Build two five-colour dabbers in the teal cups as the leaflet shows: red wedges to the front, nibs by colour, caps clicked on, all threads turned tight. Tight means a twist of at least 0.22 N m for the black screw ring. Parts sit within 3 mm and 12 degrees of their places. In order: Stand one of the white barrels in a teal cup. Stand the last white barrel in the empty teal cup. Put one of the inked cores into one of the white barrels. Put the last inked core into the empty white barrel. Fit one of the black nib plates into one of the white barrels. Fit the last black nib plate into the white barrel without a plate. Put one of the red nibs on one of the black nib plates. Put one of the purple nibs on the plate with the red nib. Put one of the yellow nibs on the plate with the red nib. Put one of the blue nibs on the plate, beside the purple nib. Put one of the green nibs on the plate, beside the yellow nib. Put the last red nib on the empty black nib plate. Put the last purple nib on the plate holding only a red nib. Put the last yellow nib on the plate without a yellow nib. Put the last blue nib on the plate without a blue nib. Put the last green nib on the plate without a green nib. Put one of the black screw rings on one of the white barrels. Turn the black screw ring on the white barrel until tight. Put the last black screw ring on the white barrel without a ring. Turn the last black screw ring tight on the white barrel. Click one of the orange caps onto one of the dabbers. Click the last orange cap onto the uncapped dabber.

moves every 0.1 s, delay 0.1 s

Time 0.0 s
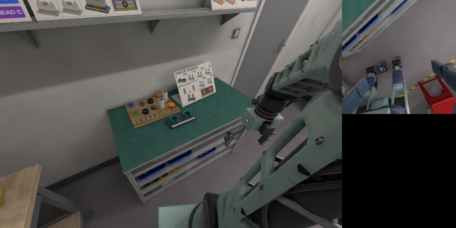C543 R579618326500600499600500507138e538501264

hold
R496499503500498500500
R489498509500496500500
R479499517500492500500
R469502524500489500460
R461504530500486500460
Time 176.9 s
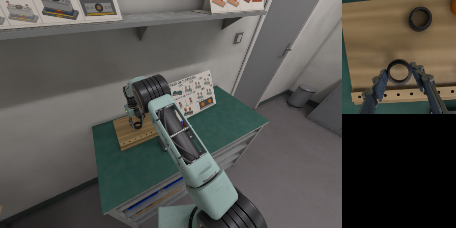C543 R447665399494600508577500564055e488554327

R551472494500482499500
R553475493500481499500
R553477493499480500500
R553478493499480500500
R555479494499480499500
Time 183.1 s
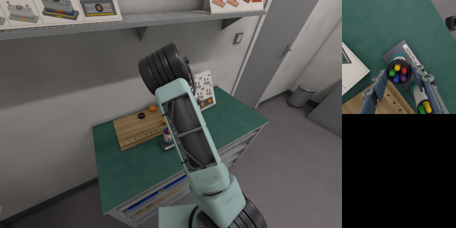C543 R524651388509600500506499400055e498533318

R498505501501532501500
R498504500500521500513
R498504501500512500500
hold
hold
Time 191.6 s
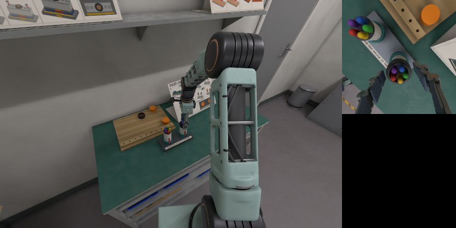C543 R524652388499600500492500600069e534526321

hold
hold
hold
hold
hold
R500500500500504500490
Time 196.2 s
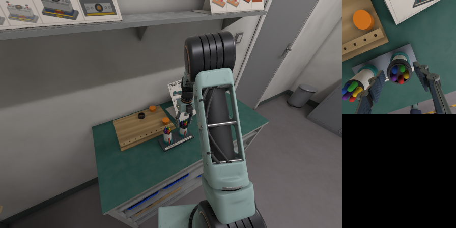C543 R524653388500600500590500544069e522526320

R500500500501452500500
R500500499500452500500
R500500500500453500500
R501500500501459500500
R501500500501470500500
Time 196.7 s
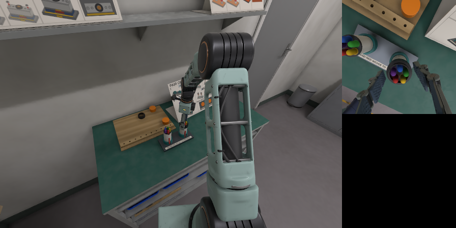C543 R523653388500600500522500598069e530526321

R500500500500482500500
R500500500500493500500
R500500500
hold
hold
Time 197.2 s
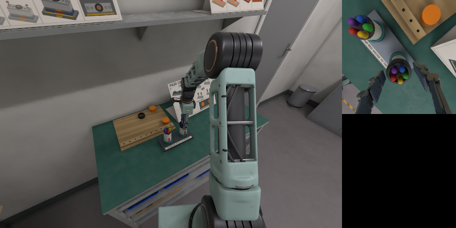C543 R524653388499600500491500600069e533526321

R500500500500500500479
hold
hold
hold
hold
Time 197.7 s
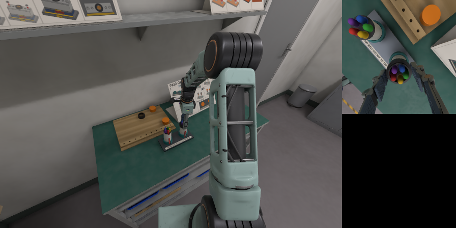C543 R523653388499600500491500600055e533526321

hold
R500500500500505500500
R500500500499512500490
R500500500499523500500
R499500500499537500500
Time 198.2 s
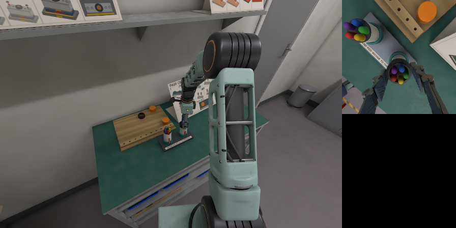C543 R524653388499600500503500600055e533526321

R499500500500545500500
R499500500499547500500
R499500500499547501500
R499501500499547501500
R498501499500547501500
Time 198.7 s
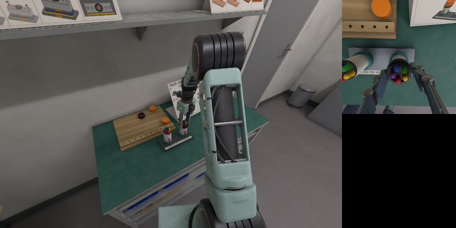C543 R524653388500600500577500564055e525526321

R498501500500548501500e482502498
R498501500499548501500
R498501500499547501500
R498501500500548502500
R498501500500548502500
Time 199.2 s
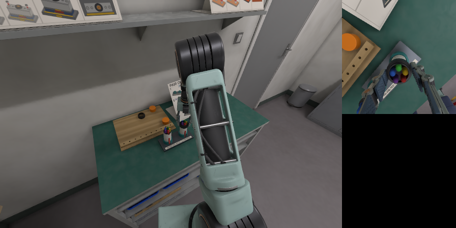C543 R524652388501600500598499480055e516527320

R497501500500541502500
R497501501500529502500
R497501501500520502500
R498501501500514502500
R498501501501512502500
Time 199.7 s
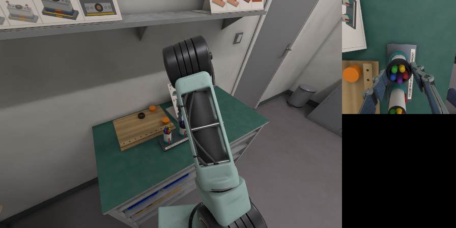C543 R524653388501600499569499428055e510529320

R498501501501511502500
R498501501501511501500
R498501501501511501500
R498501501501511502500
R498501501501511502500
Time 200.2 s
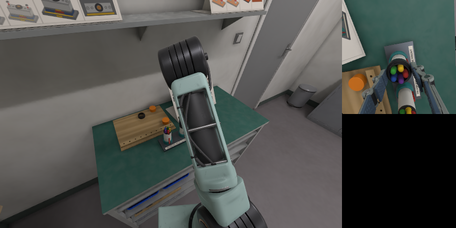C543 R524653388501600499552499415055e508529320

R498501501501511501500
R498501501501511501500
R498501501501511501500
R498501501501511502500
R498501501501511502500
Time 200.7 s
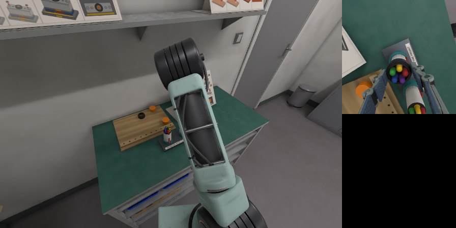C543 R524653388501600499532499405055e506530320

R499501501501511501500e495502500
R499501501501511501500
R498501501500512501500
R498501501500510501500
R500500500500499500500
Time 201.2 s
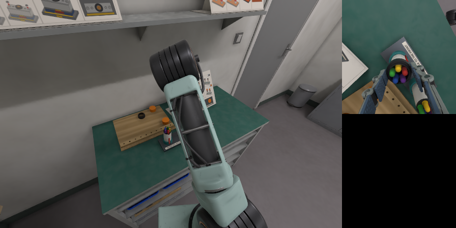C543 R524653388500600499512499401055e504531320

hold
hold
hold
R500500500500499500500
hold
